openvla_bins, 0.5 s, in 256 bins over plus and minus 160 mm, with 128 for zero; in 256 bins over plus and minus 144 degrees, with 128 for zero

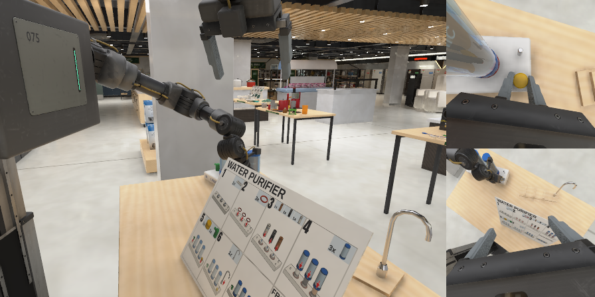R 46 -132 468, 22 71 66, 91 10 -41, 110. L 124 164 1017, 47 79 40, 35 25 -90, 28. Base. Camera 480, 0 -97 -26

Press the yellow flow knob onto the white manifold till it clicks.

128 128 128 128 128 128 255 128 127 128 128 128 128 102 128 128 128
